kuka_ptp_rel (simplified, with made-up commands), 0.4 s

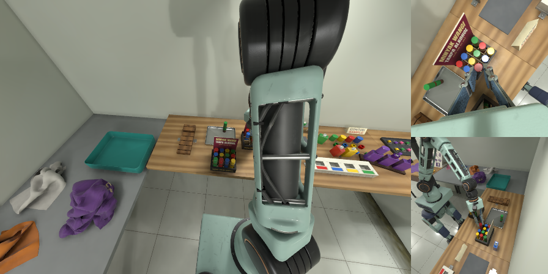R joints -32 26 -38 118 6 25 36, 516 -63 133, 25 -23 -94, -66 -75 0, 21. Torso joints 397. Base. Camera -3 144 680, 65 7 -76, 11 -99 0

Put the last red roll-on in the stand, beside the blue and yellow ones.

PTP_REL {A1 1.91, A2 2.44, A3 2.18, A4 0.55, A5 1.56, A6 -3.01, A7 -0.74}
GRIP(14.8)
